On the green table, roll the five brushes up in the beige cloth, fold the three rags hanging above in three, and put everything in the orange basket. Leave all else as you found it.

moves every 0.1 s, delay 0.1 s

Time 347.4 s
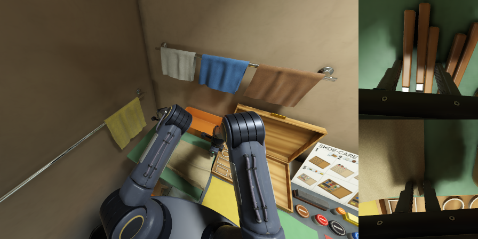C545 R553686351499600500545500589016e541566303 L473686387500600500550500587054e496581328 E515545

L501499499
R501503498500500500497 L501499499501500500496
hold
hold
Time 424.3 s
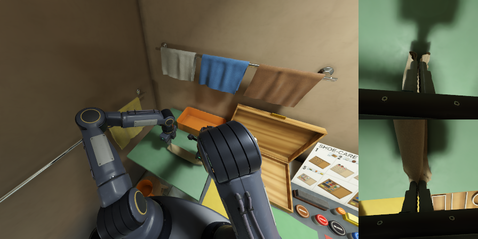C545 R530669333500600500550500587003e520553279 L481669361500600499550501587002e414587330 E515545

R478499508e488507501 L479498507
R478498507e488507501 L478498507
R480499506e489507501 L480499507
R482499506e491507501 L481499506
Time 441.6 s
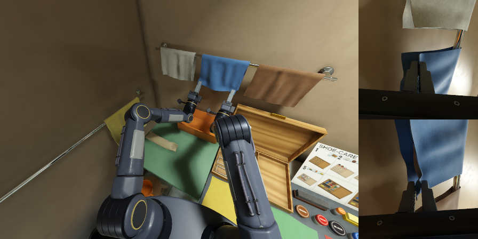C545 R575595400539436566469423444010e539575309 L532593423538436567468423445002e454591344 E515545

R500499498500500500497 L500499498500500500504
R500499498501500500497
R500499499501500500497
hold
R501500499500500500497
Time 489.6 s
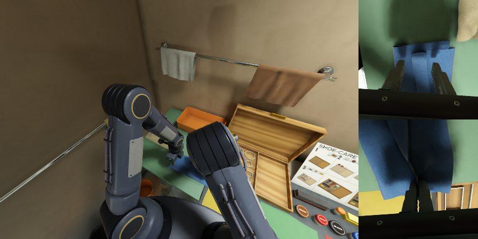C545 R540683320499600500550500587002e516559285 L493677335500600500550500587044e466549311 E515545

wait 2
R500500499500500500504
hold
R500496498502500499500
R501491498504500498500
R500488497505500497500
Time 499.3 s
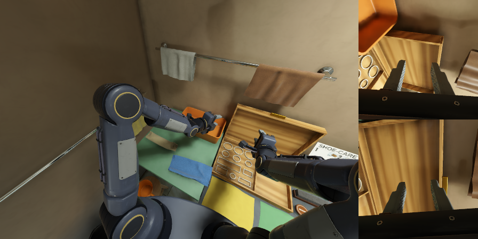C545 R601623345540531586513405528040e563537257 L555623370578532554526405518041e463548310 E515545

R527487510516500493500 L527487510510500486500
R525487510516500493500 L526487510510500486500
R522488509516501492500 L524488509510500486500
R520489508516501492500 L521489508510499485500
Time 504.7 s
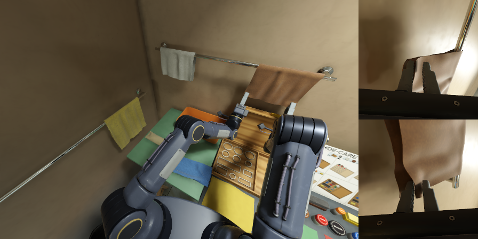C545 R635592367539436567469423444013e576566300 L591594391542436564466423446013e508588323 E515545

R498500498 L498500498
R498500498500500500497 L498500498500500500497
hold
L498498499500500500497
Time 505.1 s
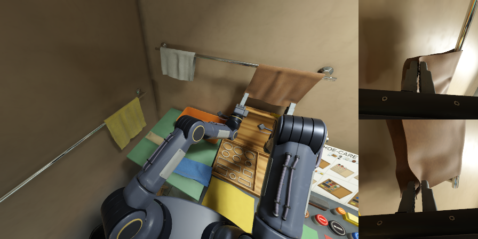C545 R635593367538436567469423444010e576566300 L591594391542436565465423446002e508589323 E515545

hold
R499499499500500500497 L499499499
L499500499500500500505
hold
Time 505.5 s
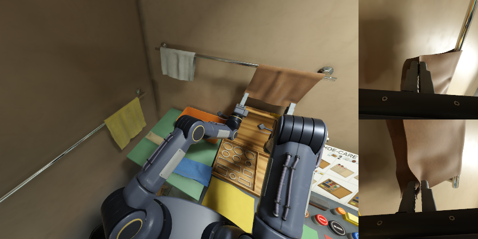C545 R635593367539436567469423444009e576566300 L591594391542436565465423446002e508588323 E515545

L498499499
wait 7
L498498498
hold
hold
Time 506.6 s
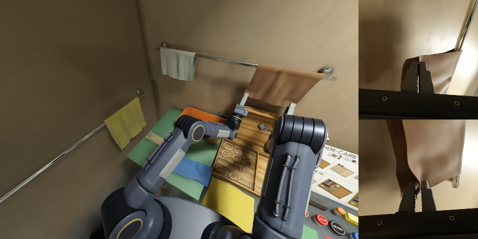C545 R635593367539436567469423444009e576566300 L591594391542436565465423446002e507588323 E515545

hold
R497498496498500501497 L497498497498501501504
R495498493496499502504 L496497494496503503500
R493497490495498503500 L494494491495504503500
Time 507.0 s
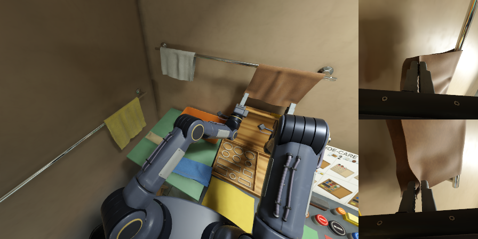C545 R635593366539438568470422446008e576565299 L590594390543438565466421448002e507587322 E515545

R493497489495498503504 L493494490495504504500e484480501
R492496488495498503500 L492494489495504504500
R492495487494499503500 L491493489494504504500
R491493485491499504500 L491492487492507506500
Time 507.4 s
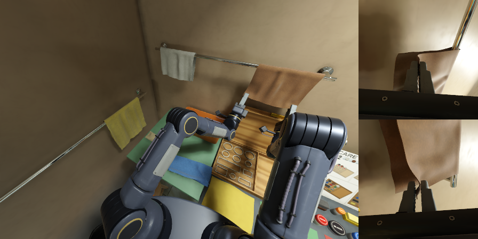C545 R632592361540445574475416451008e574559294 L588592386551446567468416457002e501578322 E515545

R490492484488498506500 L491491486490510509500
R488490483486498507500 L488490484489511511500
R487489482486498507500 L487489482489511511500
R487487480486498507500 L486487479489511511500
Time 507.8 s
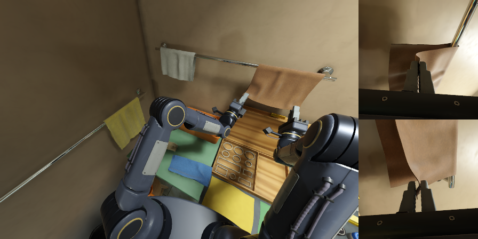C545 R629589355542463583484407467008e571547279 L584588380566463566475407474002e489564319 E515545

R487486479487498507500 L486487479490510511500
R491491486491499504500 L490491486493507507500
R496497495 L496497495
hold
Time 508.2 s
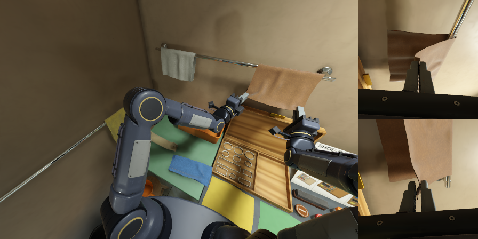C545 R625584349543480588492402481002e573538253 L580584374577480560484402488002e475553314 E515545

R499499501500500500497
hold
hold
R499499498501500500504
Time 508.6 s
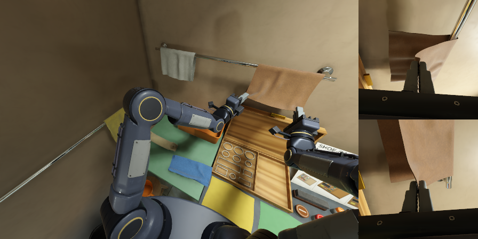C545 R625585349543480588492402482002e573538252 L580584374577480560484402488002e475553313 E515545

hold
hold
hold
L499499499
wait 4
Re503501498
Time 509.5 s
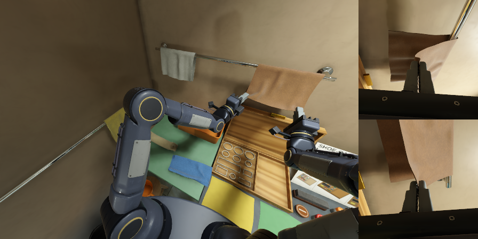C545 R625585349543479588492402481002e573538252 L580584374577480561484402488002e475553313 E515545

Re509502494
R499499499e513503491
Re514503491 L499499499
Re512503492
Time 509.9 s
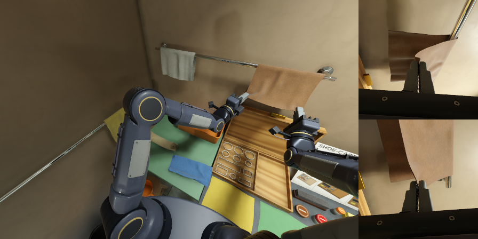C545 R625585349543479588492402481002e576538250 L580584374577480560484402488002e475552313 E515545

Re511502493
Re510502494
Re509502495
Re508503495
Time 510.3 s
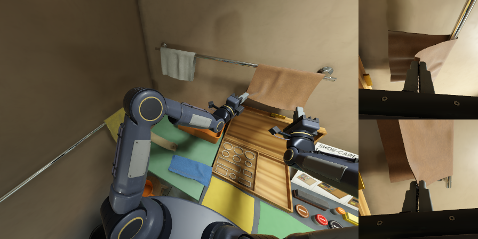C545 R625585349543479588492402481002e581540246 L580584374577480560484402488002e475553313 E515545

hold
Re507502496
Re509503495
hold
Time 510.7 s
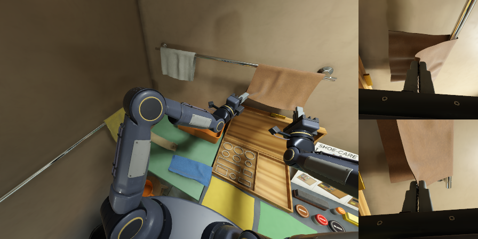C545 R625585349543479588492402481002e584541244 L580584374577480561484402488002e475553313 E515545

Re507503496
R496496497498500500500 L497497497499500501500
R493491489494500503500 L492492490496500506500
R486485483490499505500 L486486482493501510500
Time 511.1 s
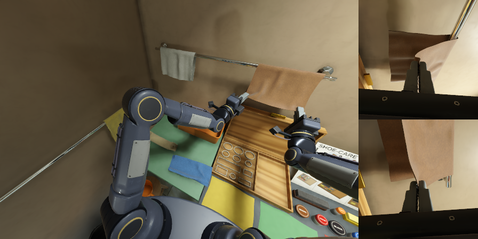C545 R624584348543482588493402483002e586541241 L580584373577482561485402489002e474552312 E515545

R484484479487500506500 L483483478492502511500
R484486479486500506500e472497456 L484485480491501511500
R485488481487500507500 L485488481491501512500
R486489481487500507500 L485489482491501512500
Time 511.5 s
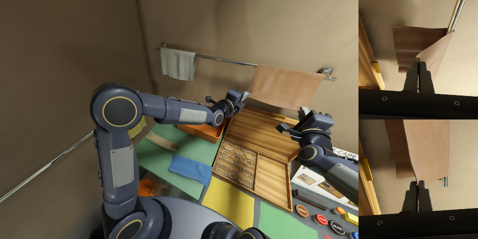C545 R619578340544502590501400501002e576539223 L574578366580502560501400501002e465543301 E515545

R484490481487500506500 L485491481491501512500
R484491481488499506500 L485492481492501511500
R485493483490499505500 L486493482493500509500
R487495484492499504500 L488495484494499507500
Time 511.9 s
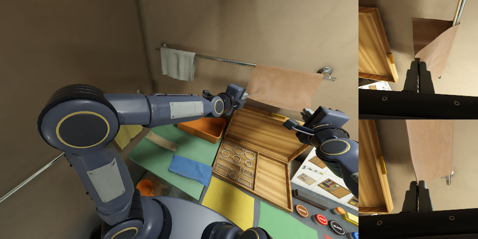C545 R613574332542521588510402518002e561539212 L568575358579522558518402513002e459537287 E515545

R487495484492500504500 L488494484495498506500
R486494482492500504500 L486494483495497506500
R485495480492500504500 L484494481495497507500
R484495478491500504500e463507498 L483494479494497508500
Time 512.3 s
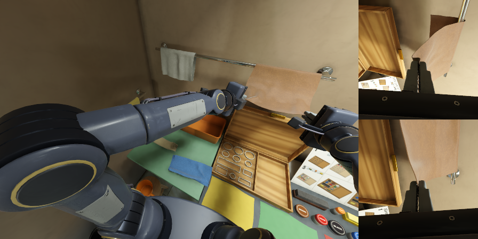C545 R607572325541533585515406530002e544540210 L563572351575534557526406522002e462535269 E515545

R484495478491500504500e464508501 L482494479494497508500
R483496481490500505500 L482494481493497509500
R484497484490500505500 L483496485493497509500
R486498489490500505500 L485498491493496509500
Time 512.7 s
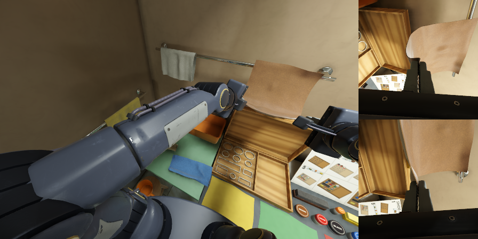C545 R600570317538547579521412542002e530543210 L556570343567548556536412532002e464536253 E515545

R487499494490500505500 L486500496494496508500
R487501501492500504500 L486501501495497507500
R485501507494499503500 L485501507496497505500
R482502512495499502500 L482502512496496504500
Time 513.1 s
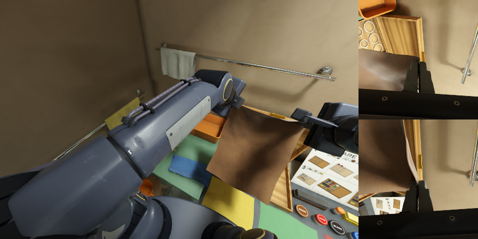C545 R595571316535559573526419553002e524544213 L550570342559559555543420540002e466537249 E515545

R480502514496500502500 L479502515496495503500
R477502517496500503500e491499516 L476503518496495503500
R475502519495500503500 L474503520496496504500
R474503521495500502500 L473503521496496504500e502499511
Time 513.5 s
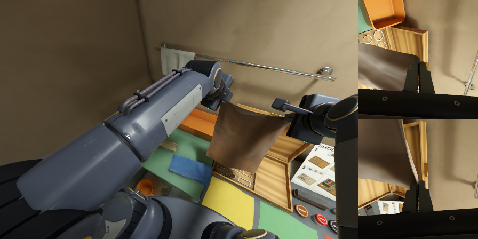C545 R586572322533565568529424558002e522543218 L541571348552565555544424548002e466536251 E515545

R474503521496499502500e503496511 L474503521496496504500e503499510
R475503520496499503500e506495511 L475503520496496504500e504499511
R477503519496500503500e507495512 L476503520497496503500
R479504518495500502500e507495514 L477504519496496503500
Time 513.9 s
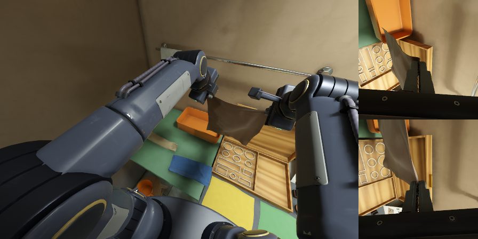C545 R576573331530571564532429563002e521542224 L530573357545571554546430555002e467536256 E515545

R480504518496500502500e504496515 L479505518496496503500
R481505518496500502500e500498519 L481505518496496503500
R481506518496500502500e501498519 L481506519497497503500
R482507519496500503500 L481507520496497503500
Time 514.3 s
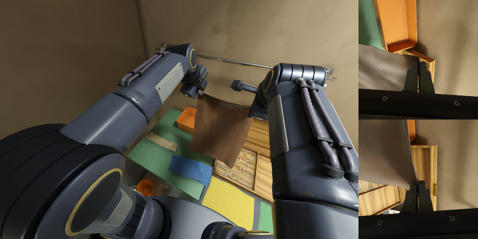C545 R567575339529576559534435568002e522541231 L521575365539576552545435561002e469535262 E515545

R482507519496500503500 L481508520496496503500
R483508519496501502500 L483509519496496503500
R483508520496501502500 L483509519497497503500
R484509520496500502500 L483509520497497503500
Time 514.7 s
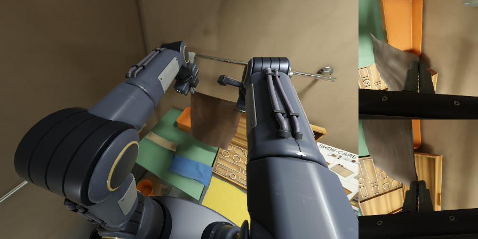C545 R560579348527580554536440571002e521541241 L514579374533581549545441567002e471536269 E515545

R485509518496500502500 L485509519497497502500
R491505511 L490505512498498501500
R496501503
hold
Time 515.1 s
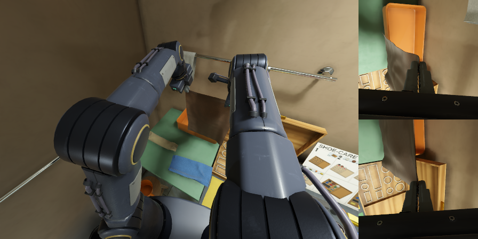C545 R555582354525583550538444574002e519542249 L508582381530583547544444571002e474537276 E515545

hold
hold
hold
R501500499 L501500499
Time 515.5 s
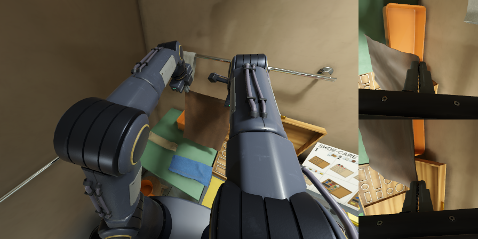C545 R555582354525583550538444574002e519542250 L508582381530583547544444571002e474537277 E515545

R502500498 L502499498
hold
hold
hold
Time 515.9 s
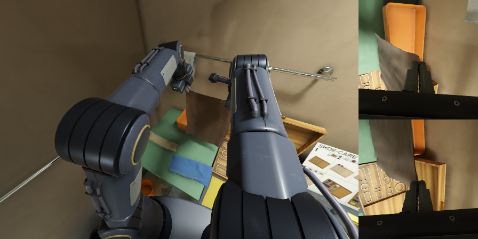C545 R555582354525583550538444574002e519542250 L509582381530583547544444571002e474537277 E515545

hold
hold
hold
hold
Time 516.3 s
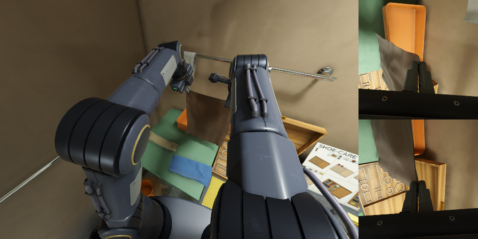C545 R555582354525583550538444574002e519542250 L509582381530583547544444571002e474537277 E515545

hold
hold
hold
hold
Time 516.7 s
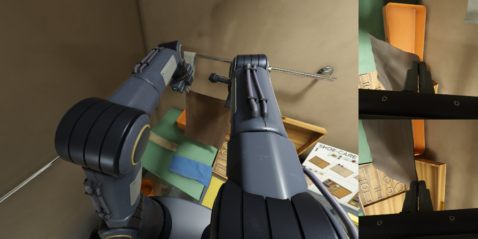C545 R555582354525583550538444574002e519542250 L509582381530583547544444571002e474537277 E515545

hold
hold
hold
hold
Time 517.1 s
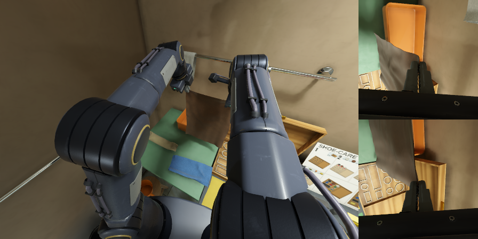C545 R555582354525583550538444574002e519542250 L509582381530583547544444571002e474537277 E515545

hold
hold
hold
hold
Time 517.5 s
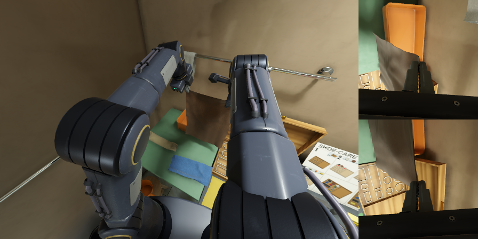C545 R555582354525583550538444574002e519542250 L509582381530583547544444571002e474537277 E515545

hold
hold
hold
hold
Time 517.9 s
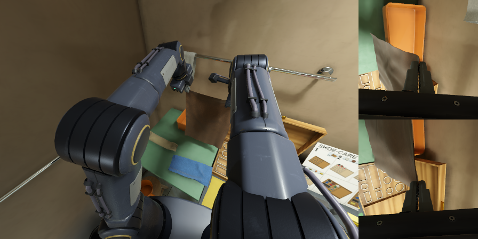C545 R555582354525583550538444574002e519542250 L509582381530583547544444571002e474537277 E515545

hold
hold
hold
hold
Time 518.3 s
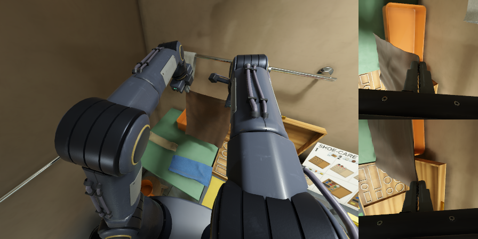C545 R555582354525583550538444574002e519542250 L509582381530583547544444571002e474537277 E515545

hold
hold
hold
hold
hold
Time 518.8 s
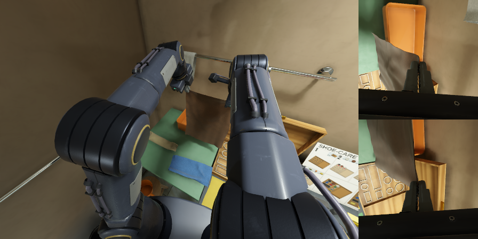C545 R555582354525583550538444574002e519542250 L509582381530583547544444571002e474537277 E515545

hold
hold
R501509507497501502500 L500510507496499502500e514506513
R501519515493503504500 L500520515493498504500
R503525519491504505500 L502525519492497505500
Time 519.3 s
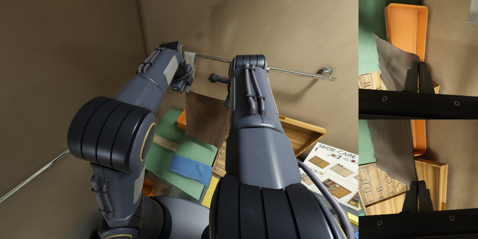C545 R556585357524585547540447575002e520542252 L509585383528585545544448573002e476538279 E515545

R502524515492503505500 L502523515492498505500
R501523510493502505500 L502523510493499505500
R501522507494500504500 L502523507494499504500
R502522505494500504500 L502522505494500503500
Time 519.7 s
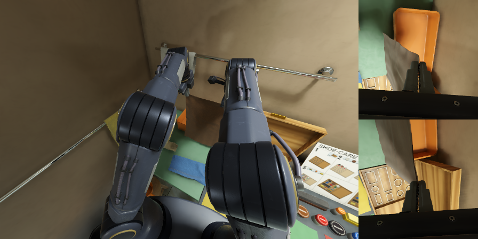C545 R556595362520591536546459579002e521545265 L510595389520591535546459579002e484544290 E515545

R501520503494500504500 L501519503494500503500
R499515499495500503500 L498515499495500503500
R497510494496500502500 L497511494496500502500e506504503
R494508489497500502500 L495508489497500502500
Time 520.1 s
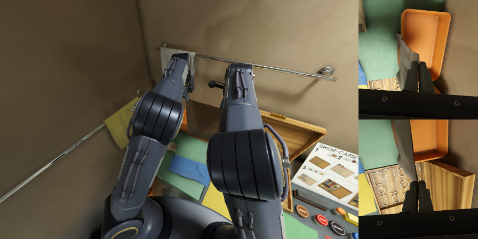C545 R556603363516595529547467582002e523547271 L509603390516595528547468582002e487547296 E515545

R493509487497500502500 L494508487497500502500
R493512485496500502500 L492511485496500503500
R492515484495500503500 L491514484495500503500
R490518482494500503500 L490518481494500503500
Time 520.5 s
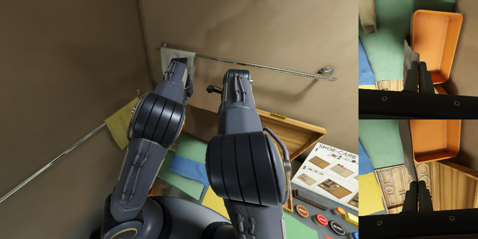C545 R553608358513596523548473583002e522547270 L507608385513597523548474584002e488547294 E515545

R489521479494500503500 L489521478494500503500
R487524476494500503500 L488524476494500503500e503499492
R487526474495500504500 L487526474494500504500
R485529471495500504500 L486530471494500504500
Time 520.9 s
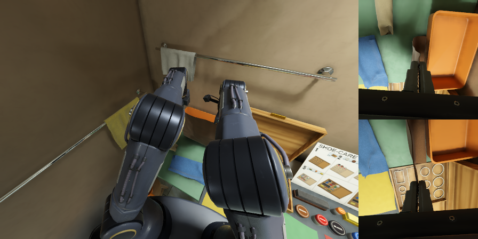C545 R548617350508598515549483585002e521546267 L502617376509599514549483586002e488546291 E515545

R486529472494500503500 L486529472495500503500
R491519481 L490518481497500502500
hold
L500500498
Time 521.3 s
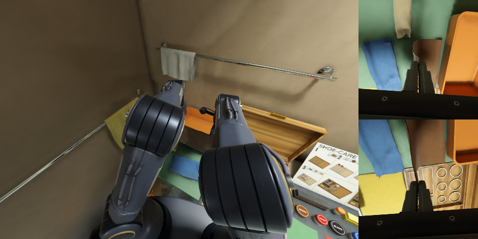C545 R544627341505599509550489586002e519546264 L498627367505599509550490586002e488544288 E515545

L500500499
R500499499
hold
hold
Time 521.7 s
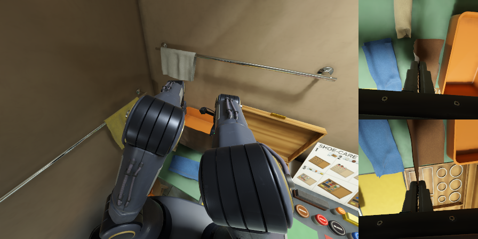C545 R544627341505599509550490586002e519546264 L497627367505600509549490586002e488544288 E515545

hold
hold
L500499499
hold
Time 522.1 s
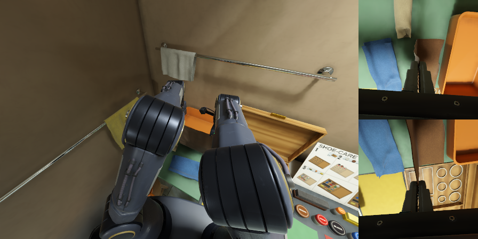C545 R544627341505599509550489586002e519546264 L497627367505600509549490586002e488544288 E515545

hold
hold
hold
hold
